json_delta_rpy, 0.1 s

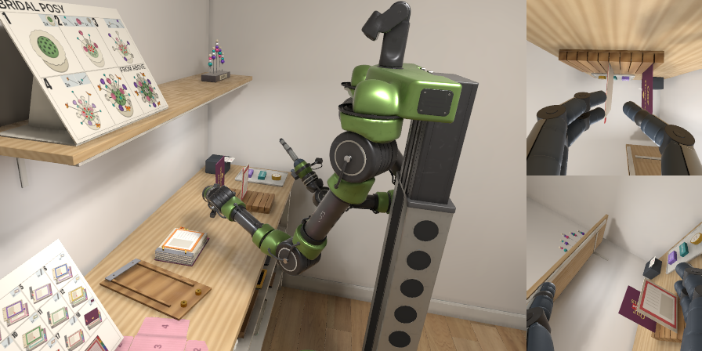R 317 -355 292, 59 -79 16, -35 -43 -83, 126, tips 0 -81 143, 12 79 143, -12 80 143. L 549 -262 127, -8 -93 -37, 99 -9 3, 20, tips 0 19 146, 12 -18 147, -12 -18 147. Base. Camera 155 1094 760, 17 -92 -36, -98 -20 6

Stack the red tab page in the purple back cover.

{"left": {"position": {"x": -4.3, "y": -13.2, "z": 1.2}, "rotation": {"roll": -2.4, "pitch": 0.2, "yaw": -0.1}}}
